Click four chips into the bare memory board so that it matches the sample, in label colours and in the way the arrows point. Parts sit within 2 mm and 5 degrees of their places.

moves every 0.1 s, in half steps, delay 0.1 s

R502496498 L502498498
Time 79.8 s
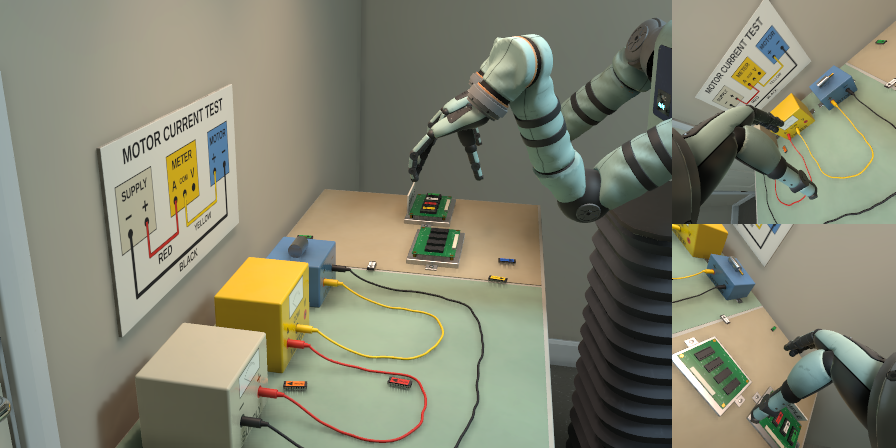C520 R565597639500600500400500506081t513490603i518589604m503590605e630601676 L545582529500600500600500493081t513510603i518411604m503410605e606596545

R502502498e499492516 L502502498
R502514498e496482542 L502514498e495526482
R502530500e493482558 L502530498e491546474
R500542500e493488560 L500544498e491556480
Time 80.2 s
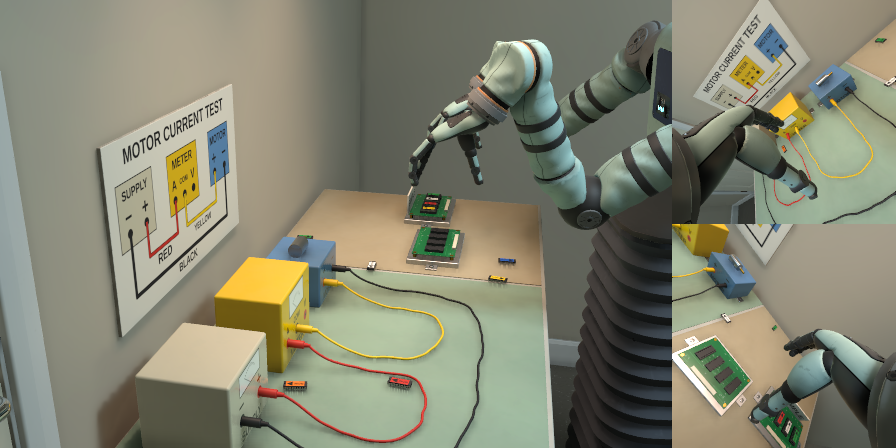C520 R566599639500600500400500507081t513490603i518589604m503590605e630599681 L545584529500600500600500493081t513510603i518411604m503410605e606598543

R498550498e493492552 L498552500e494556494
R500548498e492496542 L500548498500500498500e495546512
R504540500e490500534 L502544498e495540520
R504534500e489504527 L502544500500500498500e493542518
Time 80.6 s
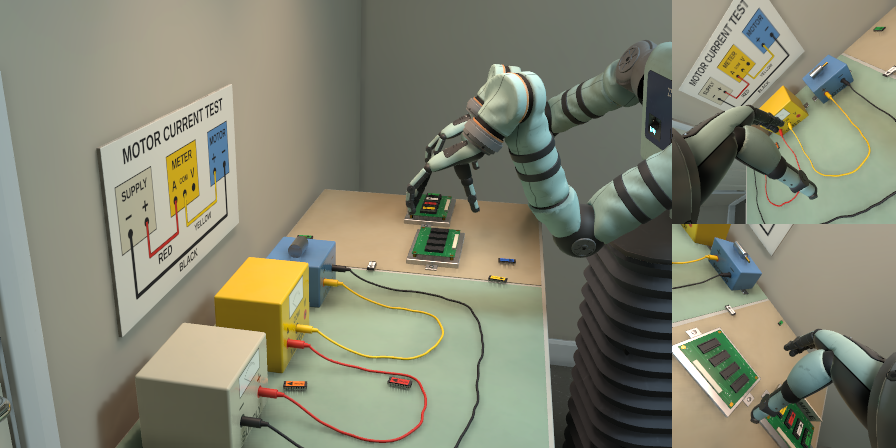C520 R565612639500600500400500507081t513490603i518589604m503590605e628598692 L544597529501600500600499493081t513510603i518411604m503410605e605610541

R502534498e487504525 L498552500500500496500e494548508
R502534498500500498500e485502523 L494558498500500496500e494550502
R502534498e487498523 L494562498500500494500e494554498
R502532498e487492523 L496560498500500494500e494552500
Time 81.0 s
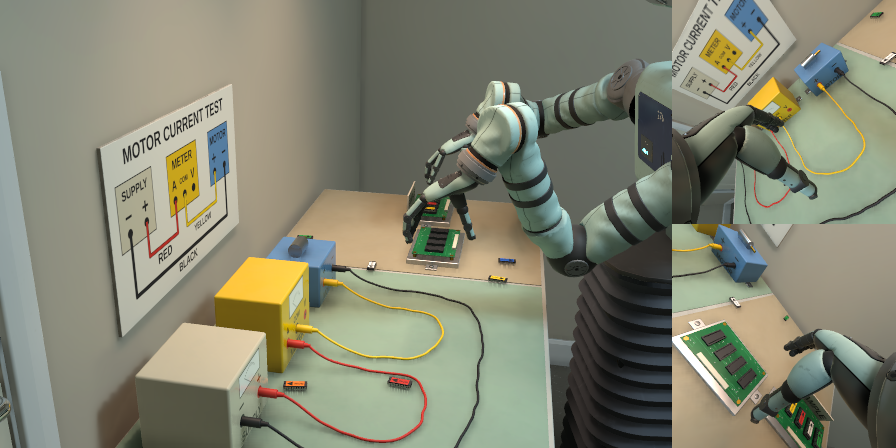C520 R565621639501600500400501507081t513490603i518589604m503590605e626598698 L543610529504600500600496493081t513510603i518411604m503410605e604621544

R504520498500500502500e485486521 L496546498500500496500e487542511
Re487476517 L500520498e487522513
Le494506504
hold
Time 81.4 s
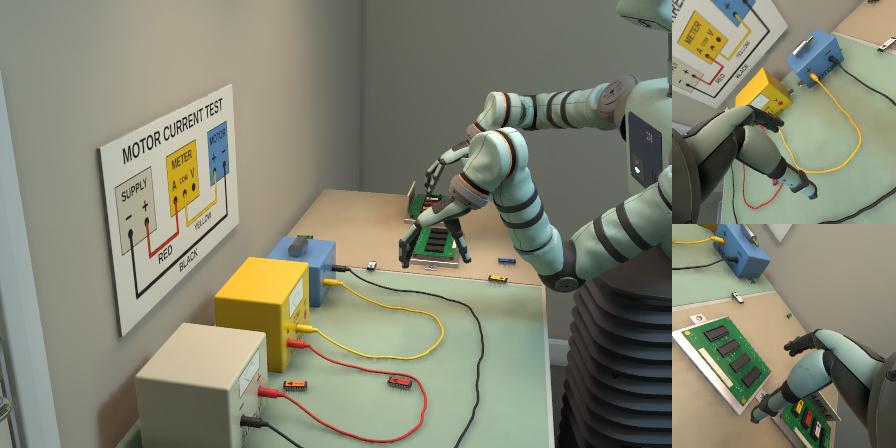C520 R565625639500600500400500507081t513490603i518589604m503590605e623595703 L542618529507600500600493493081t513510603i518411604m503410605e602629547

L504498498
hold
hold
L500500498m500502500
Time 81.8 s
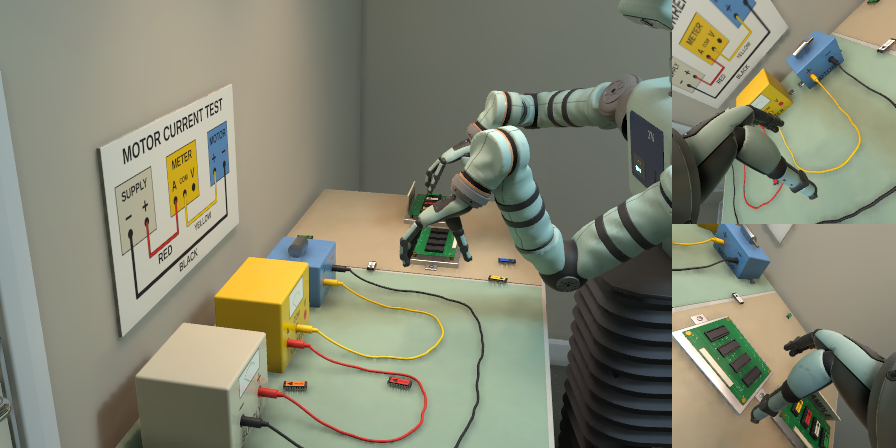C520 R566625639500600500400500507081t513490603i518589604m503590605e623594703 L543618529507600500600493493081t513510603i518411604m503410605e602629547

Li498500500m500517498
Li496500500m500540486
Li496500500m501547466
Li497500500m502533462
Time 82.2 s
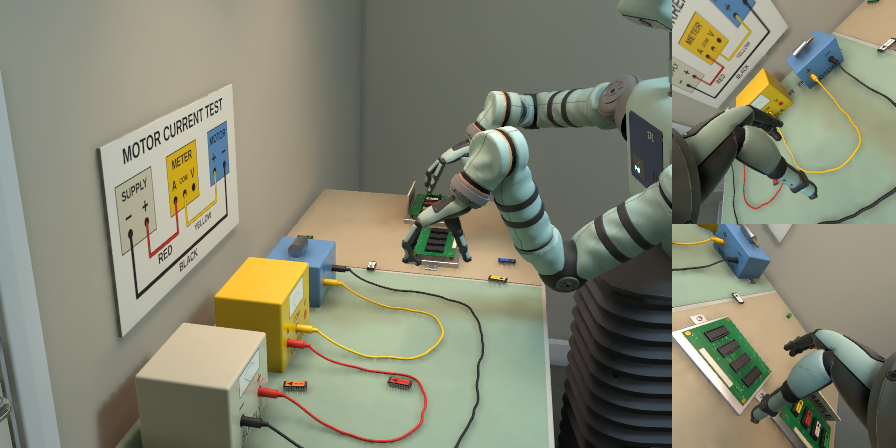C520 R566625639500600500400500507081t513490603i518589604m503590605e623594703 L543618529507600500600493493072t513510603i515411604m503441598e602629546

Lm501513472
Lm501503488
Lm500501496
hold
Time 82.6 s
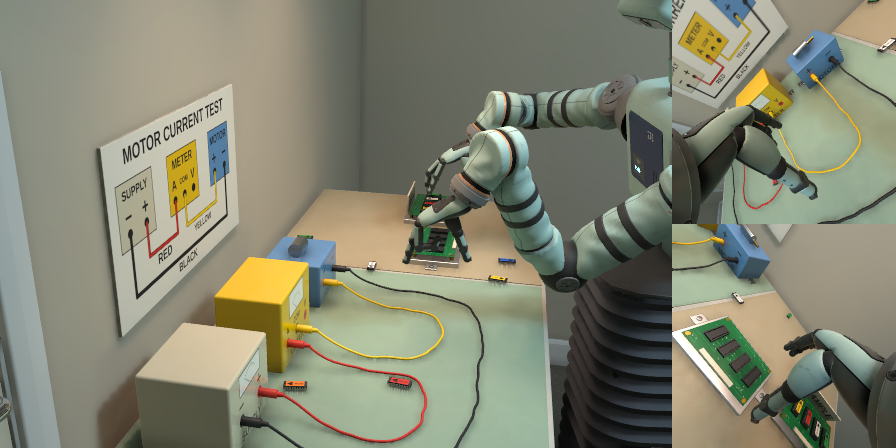C520 R565625639500600500400500507081t513490603i518589604m503590605e623594703 L543618529507600500600493493061t513511603i513411604m505463563e602629546

L500496498
L492492496500502504500
L482486491500504510500
L471480489499506516500
L463478488499508520500e482514415
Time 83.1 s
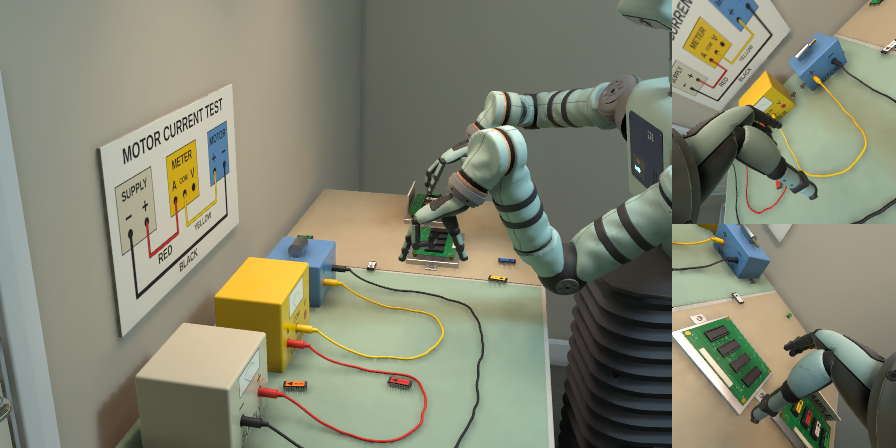C520 R566625639500600500400500507081t513490603i518589604m503590605e623594703 L541617529504600499600495493061t513511603i513411604m505464563e601630543

L459478486497512520500e483514393
L457482486497516520500e486506379
L461490486497518516500e494498366
L467504482497520512500e503488354
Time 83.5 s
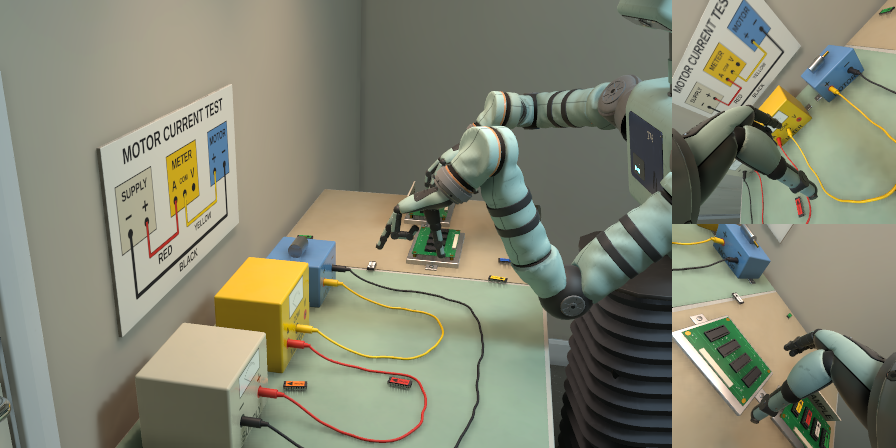C520 R565625639500600500400500507081t513490603i518589604m503590605e623594703 L530613526489599497598510483061t513511603i513411604m505464563e597632522

L475520477500520506500e515476349
L484534467500518500500e525462351
L492544456500514494500e533450359
L501552444505508488500e538440374
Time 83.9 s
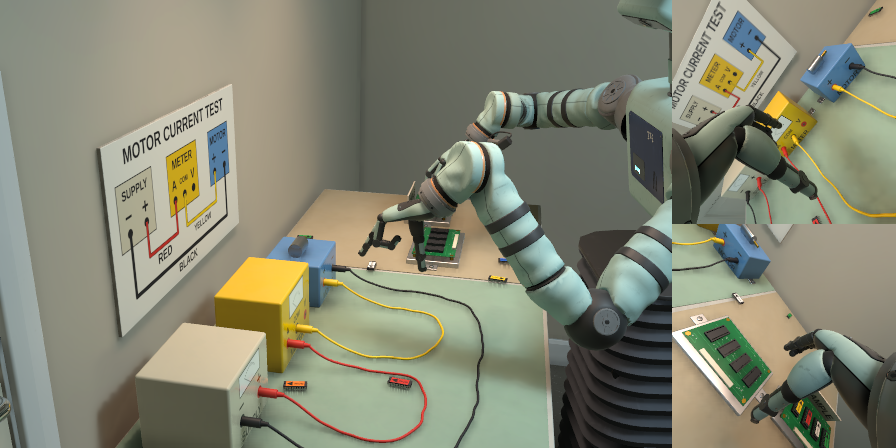C520 R565625639500600500400500507081t513490603i518589604m503590605e623594703 L523617522484599495594513470061t513511603i513411604m505464563e599626490

L507552432505502486500e543434388
L512548424505496488500e545430406
L516540423507492488500e542432424
L516528427504490490500e537438442
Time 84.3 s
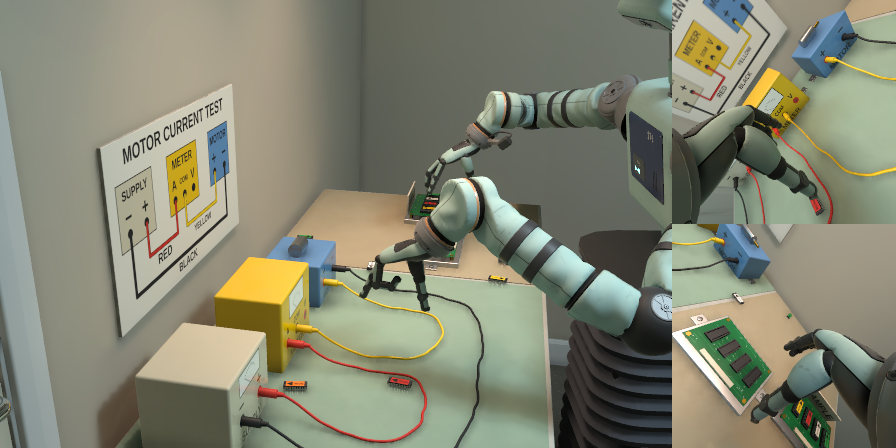C520 R565625639500600500400500507081t513490603i518589604m503590605e623594703 L524627510493600497594506467061t513511603i513411604m505464563e608612466

L513520439502490492500e528448459
L510512454502492494500e519462473
L507506472502494498500e511478485
L504500490
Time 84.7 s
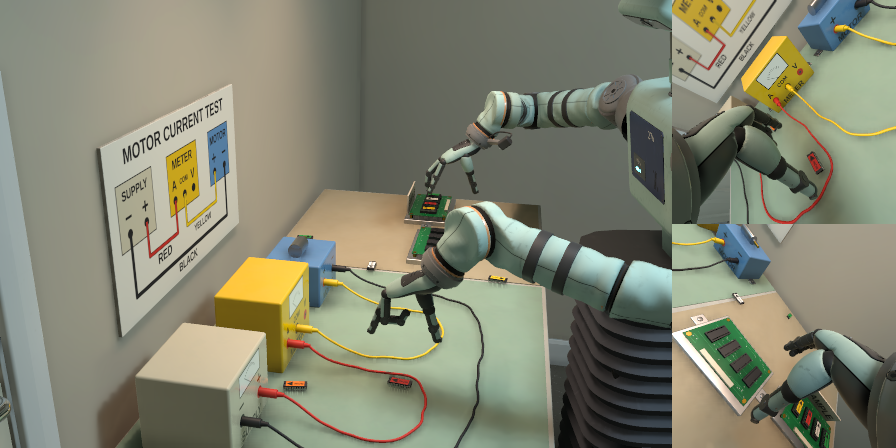C520 R566625639500600500400500507081t513490603i518589604m503590605e623594703 L527634494500600500597500475061t513511603i513411604m505464563e615600455

hold
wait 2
L502496500
L504494500
hold
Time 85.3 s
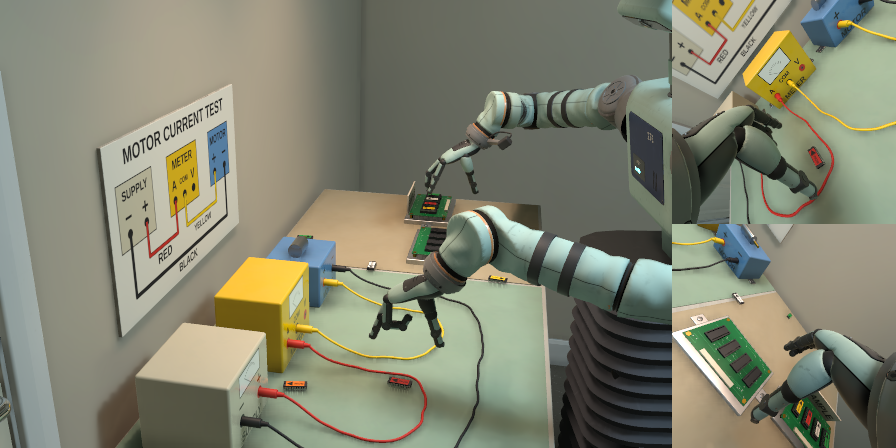C520 R565625639500600500400500507081t513490603i518589604m503590605e623594703 L527634493500600500597500476061t513511603i513411604m505464563e616599454

hold
L502496500
B504494508
B511482522
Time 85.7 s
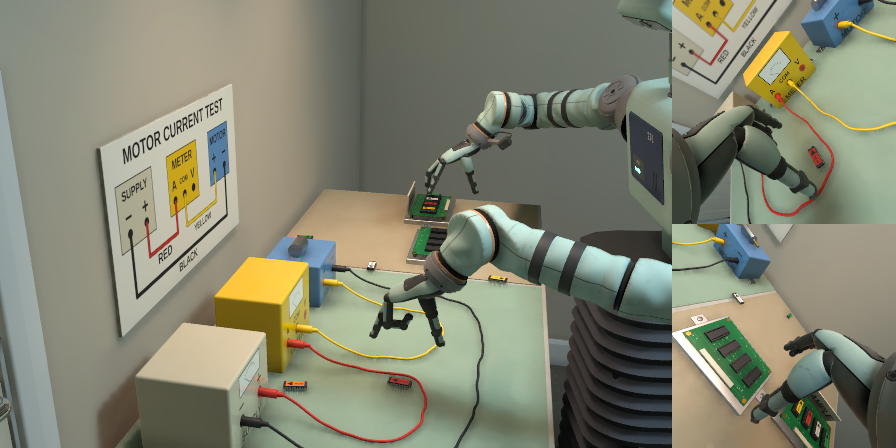C520 R565625639500600500400500507081t513490603i518589604m503590605e623594703 L528634493500600500597500476061t513511603i513411604m505464563e616599454

B517473533
B517472534
B512480525
hold
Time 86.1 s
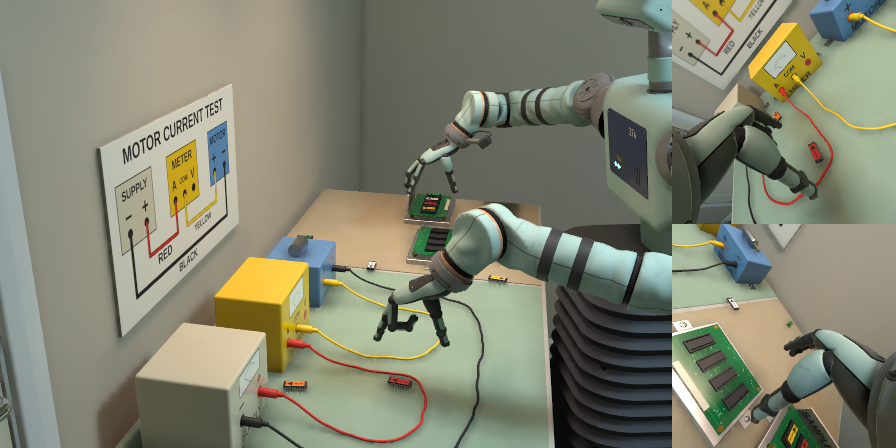C520 R553626641501600500400501497081t513490603i518589604m503590605e607595709 L529634492500600500599500485061t513511603i513411604m505464563e621599460

hold
hold
hold
hold
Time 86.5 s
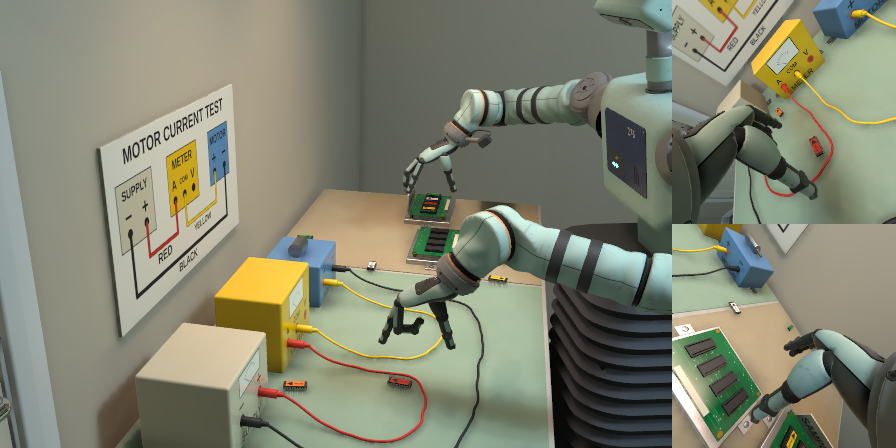C520 R554624639500600501400500496081t513490603i518589604m503590605e603594709 L531634489499600500599501487061t513511603i513411604m505464563e623598461

hold
hold
hold
hold
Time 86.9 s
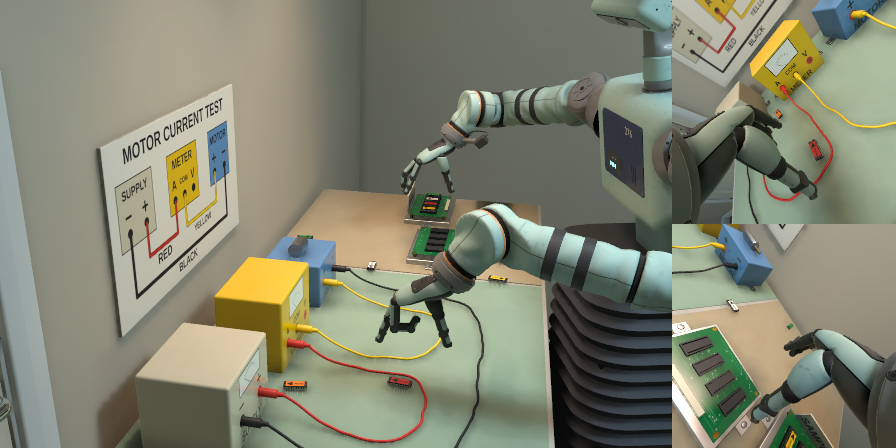C520 R553625640500600500400500496081t513490603i518589604m503590605e603594709 L530634490500600500599500486061t513511603i513411604m505464563e622599461

hold
hold
Ri499500500m500489500
Ri497500500m500467492
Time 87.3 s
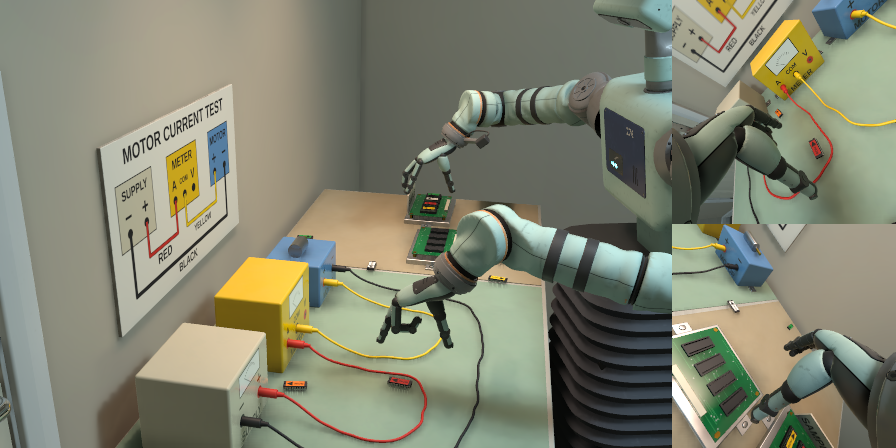C520 R553625640500600500400500496081t513490603i518589604m503589605e603594709 L530634490500600500599500486061t513511603i513411604m505464563e622599461

Ri496500500m501452473
Ri496500500m502461461
Rm502481467
Rm501495482
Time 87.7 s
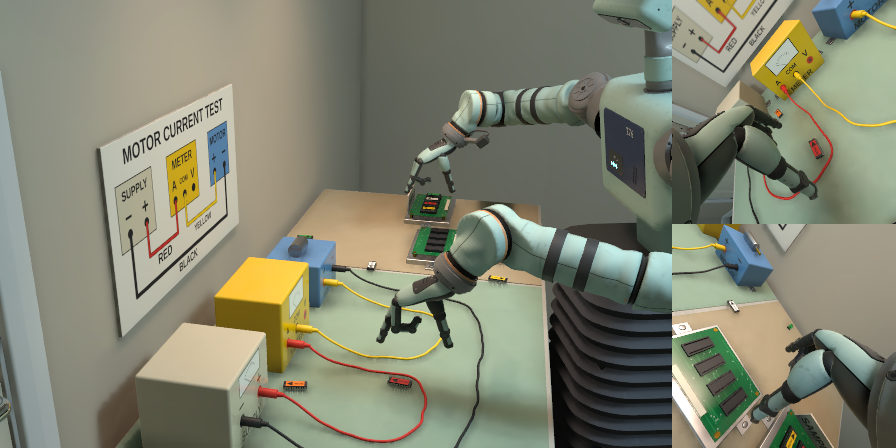C520 R553625640500600500400500496062t513490603i513588604m505539574e603594709 L530634490500600500599500486061t513511603i513411604m505464563e622599461

hold
hold
R503492509500498500500 L499504504500504500500t500496501i500504501
R501484520500494500500 L495516505500510500500t500490501i500509501
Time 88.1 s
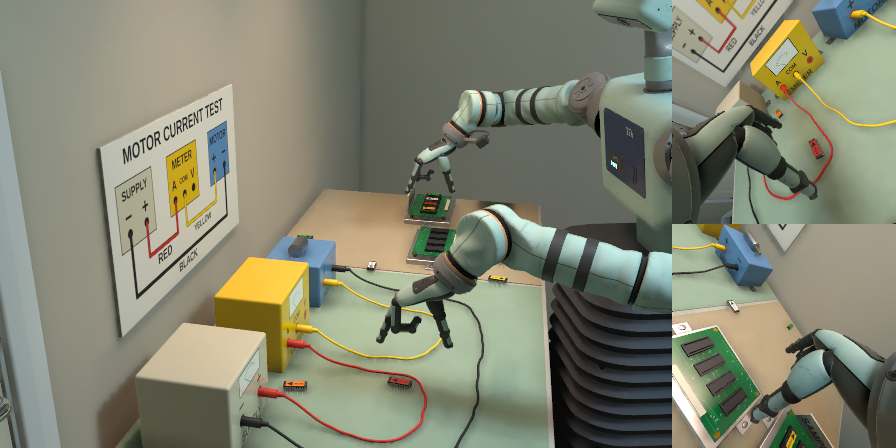C520 R553625640500600500400500496060t513490603i513588604m505537563e603594709 L530634490500600500599500486061t513511603i513411604m505464563e622599461

R500472540500490500500 L493530509500518500500t500489501i500512501
R499462559500486500500 L490538511500522500500t500487500i500513500
R499454571500482500500 L490534511500518500500t500488500i500512500
R500448577500480500500e572446533 L493524507500514500500t500495500i500506500
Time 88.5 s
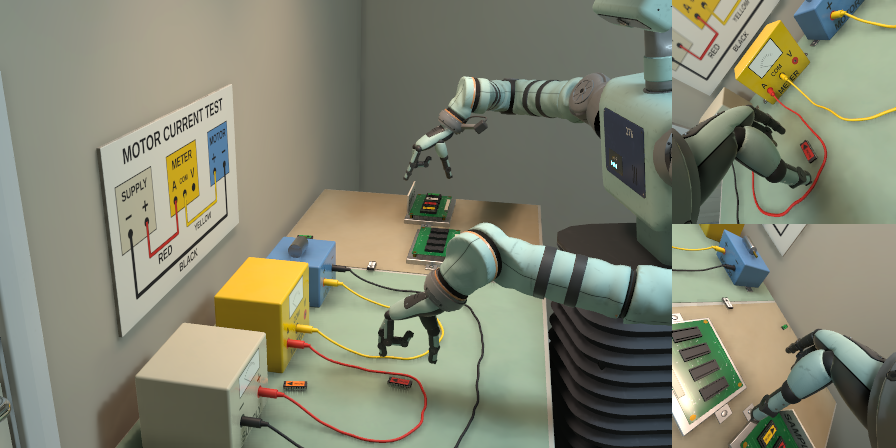C520 R552620648500600500401500489060t513490603i513588604m505537563e612588715 L528641492500600500597500474042t513499605i513424605m505464563e620603463

R501448575500482500500e569452527 L497512504500510502500t500498500i500501500
R500454567500484500500e554462516 L500506502t500490499i500510499m500500499
R498464552500486500500 Lt500499500i500502500
R499474536500490500500 Lt500495500i500506500
